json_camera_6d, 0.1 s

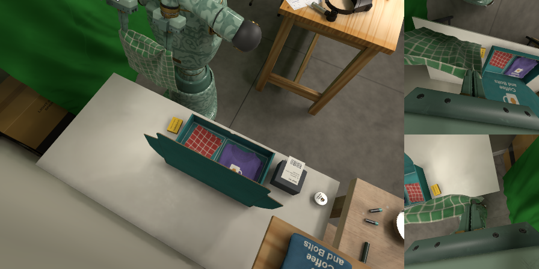R -314 -437 929, -17 62 77, -87 -46 17, 2. L -133 -345 893, -17 62 77, 88 45 -17, 2. Base. Camera 1864, 2 -39 -92
{"right": {"position": [-0.314, -0.437, 0.929], "rotation": [-0.459, 0.641, -0.616, -0.872, -0.457, 0.174], "gripper": 0.002}, "left": {"position": [-0.133, -0.345, 0.893], "rotation": [0.447, -0.645, 0.620, 0.879, 0.448, -0.167], "gripper": 0.002}, "base": [0.000, 0.000, 0.000]}

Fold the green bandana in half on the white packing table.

{"right": {"position": [-0.313, -0.436, 0.929], "rotation": [-0.458, 0.641, -0.616, -0.872, -0.458, 0.173], "gripper": 0.002}, "left": {"position": [-0.132, -0.344, 0.893], "rotation": [0.447, -0.645, 0.620, 0.878, 0.449, -0.166], "gripper": 0.002}, "base": [-0.005, -0.032, 0.000]}
